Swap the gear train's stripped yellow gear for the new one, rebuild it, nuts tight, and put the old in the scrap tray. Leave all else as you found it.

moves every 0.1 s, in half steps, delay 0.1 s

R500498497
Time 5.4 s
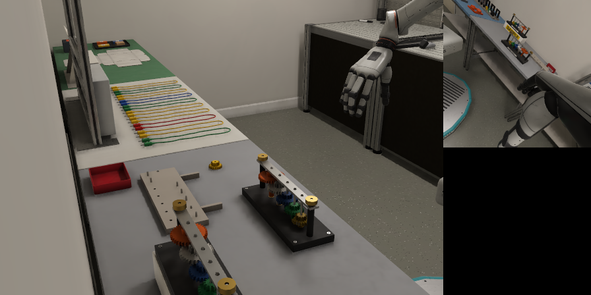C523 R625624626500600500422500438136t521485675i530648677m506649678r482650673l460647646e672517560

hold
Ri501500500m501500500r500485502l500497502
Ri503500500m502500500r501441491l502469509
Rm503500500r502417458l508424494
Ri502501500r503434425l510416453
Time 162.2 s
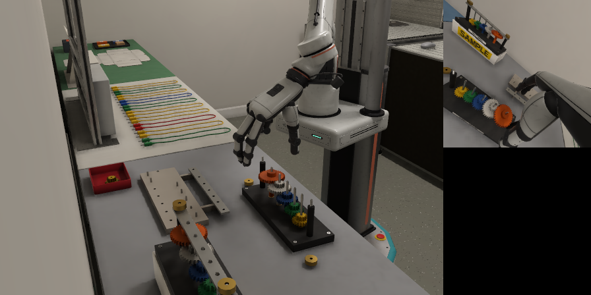C523 R528620529496600502408497460125t522495678i533640678m509643678r486557592l470556583e581514639

R484494507t500498499m500499500r500500502l500500501
R481496508498502499500t500503500i500496500m500495500
R480496509m500495500
R477498509t500504500i500496500m500495500
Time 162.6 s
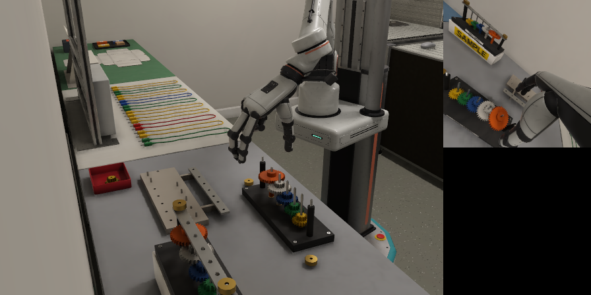C523 R524619530496600501408497460120t522496677i533637678m509638678r486557594l470556584e580514640

R477498509t500503500i500496500m500495500
R477498509t500503500i500496500m500495500
R477498509500502500500t500503500i500496500m500495500
R478498511i500496500m500495500
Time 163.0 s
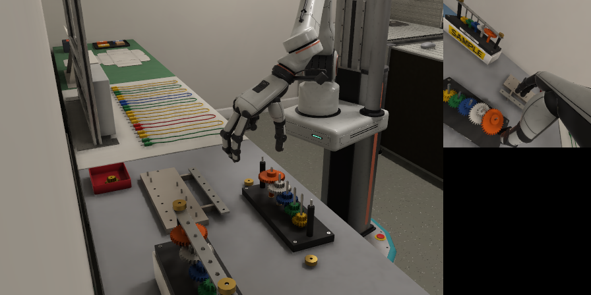C523 R519619532497600501408497461110t522500677i533632678m509632678r486557594l470556584e579514640

R478498511498502499500t500503500i500496500m500495500
R477498509i500496500m500495500
R477500509t499502500i500496500m500496500
R478502508t499507500i500496500m500495500
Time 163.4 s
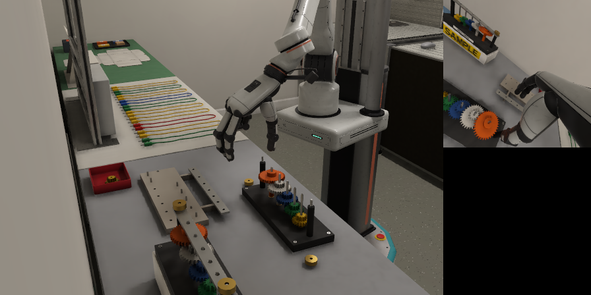C523 R514619534498600501408498462101t522504677i533626678m509626678r486557594l470556584e577514640

R480504509t500508500i500496500
R480504509500502500500t500509500i500496500m500495500
R477508509t500502500i500496500
R474510510t500502500i500496500m500495500
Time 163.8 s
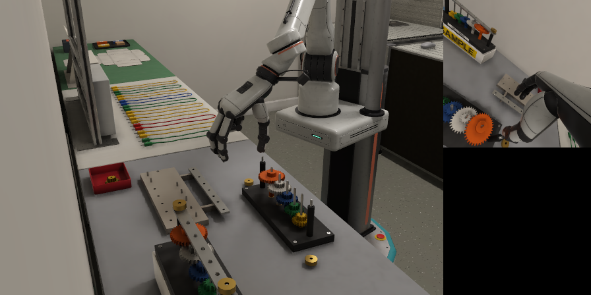C523 R509620535498600501407498462086t521513677i533621678m509620678r486557594l470556584e576514639

R476514511t500502500i500496500
R478514511498502499500i500496500m500495500
R478516511t500503500i501495500
R477516509t500507500i501495500m500495500
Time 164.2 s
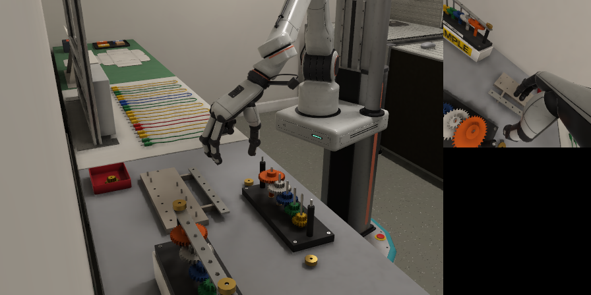C523 R504624536499600501407499463080t521514677i533617678m509615678r486557594l470556584e574515638

R477516509t500503500i500495500
R477516509t500503500i500495500m500495500
R477516509t500504500i500496500
R477516509498502499500i500495500m500495500
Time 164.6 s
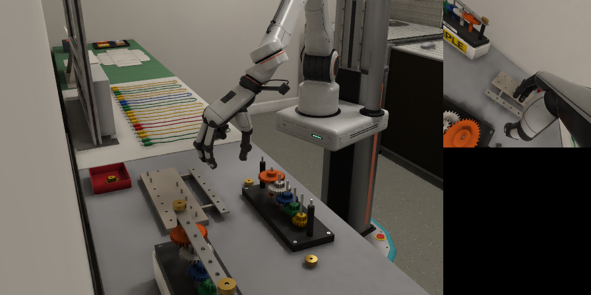C523 R499628538499600501407499463070t521519677i534610678m509610678r486557594l470556584e572516637

R480514509t500505500
R478516511t500505500i500495500m500495500
R478516511t500505500
R478516508499502502500t500505500i500495500m500495500
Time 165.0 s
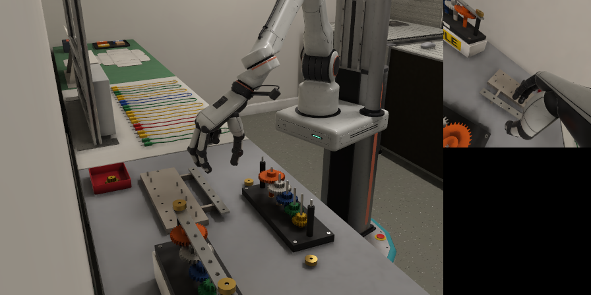C523 R493632540500600501407500464056t521526677i534603678m509603678r486557594l470556584e568518635

R478516508t500506500
R480516509t500506500i500495500m500495500
R482514509500500500500t500506500
R484514507t500502500i500499500m500499500
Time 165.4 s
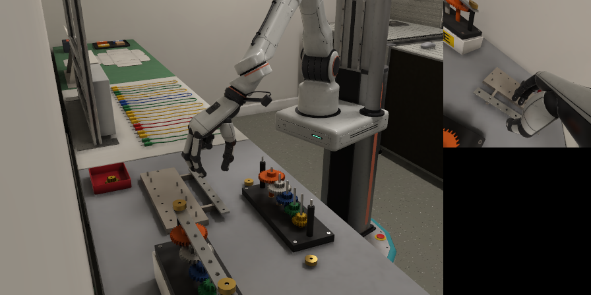C523 R489636541499600500406500465044t522533677i534598678m509598678r486557594l470556584e566519633

R484516507498502499500t500506498i500497499m500497499r500500499l501500499
R488522508t500503500i500498500m500498500r500501500l501500500
R493530505t500504499m500498499r500500499
R497526503t500506499i499497499m500498499r500501496l500501497
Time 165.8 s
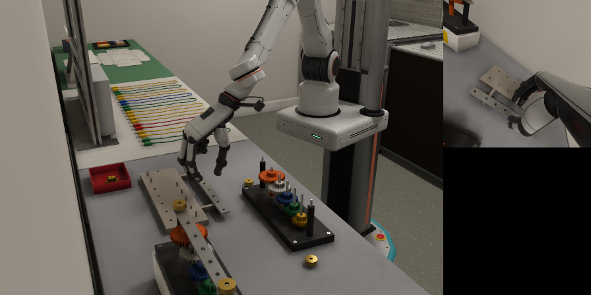C523 R485641542501600500406501465036t522538677i534595678m509595678r486557593l470556584e563521631

Rt499499500i500499500m500501500r500500501l500500501
Ri500501500m500501501r500500502
Rl500499502
Rt500499500
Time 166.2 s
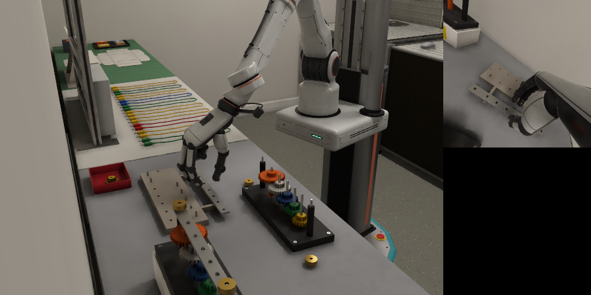C523 R485644542500600500406500465035t521539676i534594678m509595678r486557594l470556584e563521630

R499506502
R499516502
R497522500t500502500m500499500
R499524502t501507499i500497500m500497499r500500498l501501498
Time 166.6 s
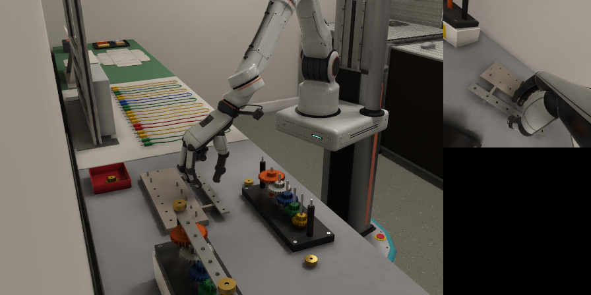C523 R485646542500600500406500465036t521538676i534595678m509595678r486557594l469555585e562522629

R499522502t500504500i500496500m500495500r500499500l501500500
R500518503t500503500i500496500r500500501
R500512503t500502500i500496500m500496500r500500501
Rt500503500i500496500m500495500
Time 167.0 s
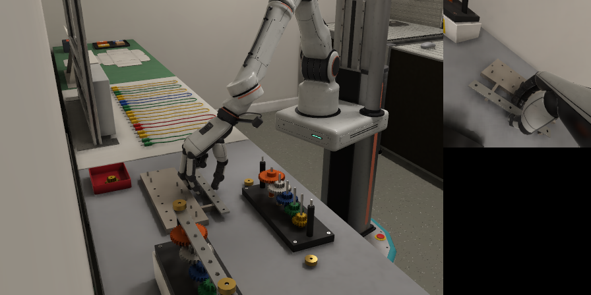C523 R484651542500600500406500465027t522542676i534591678m509591678r486557594l470555584e560524627

Ri500496500m500495500
Rt500497500i500496500m500495500
Ri500495500m500501500
Ri500495500
